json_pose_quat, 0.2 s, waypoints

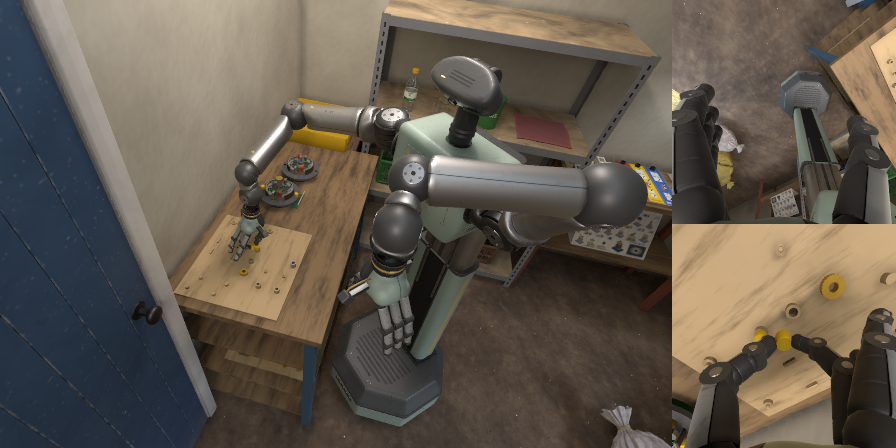R 517 -376 90, 6 1 -100, 97 23 6, 12, tips 0 -16 144, 23 86 142, 0 14 146, -23 78 145. L 494 266 508, 0 0 -100, 0 -100 0, 126, tips 0 76 145, 23 -74 147, 0 -74 147, -23 -74 147. Base. Camera 809 546 1135, -42 -58 -70, -85 52 8
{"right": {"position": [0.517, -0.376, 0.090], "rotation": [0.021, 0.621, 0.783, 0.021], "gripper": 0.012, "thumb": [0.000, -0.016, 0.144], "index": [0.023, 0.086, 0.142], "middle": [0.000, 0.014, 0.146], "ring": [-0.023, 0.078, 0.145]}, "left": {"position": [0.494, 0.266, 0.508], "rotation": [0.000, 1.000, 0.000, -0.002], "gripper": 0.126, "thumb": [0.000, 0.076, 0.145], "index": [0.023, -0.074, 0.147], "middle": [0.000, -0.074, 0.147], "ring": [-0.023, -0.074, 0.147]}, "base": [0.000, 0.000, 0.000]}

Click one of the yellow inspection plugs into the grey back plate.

{"right": {"position": [0.481, -0.403, 0.107], "rotation": [0.020, 0.613, 0.790, 0.021], "gripper": 0.000, "thumb": [0.000, -0.006, 0.140], "index": [0.023, 0.090, 0.139], "middle": [0.000, -0.003, 0.139]}, "left": {"position": [0.493, 0.266, 0.508], "rotation": [-0.001, 1.000, 0.000, -0.001]}}
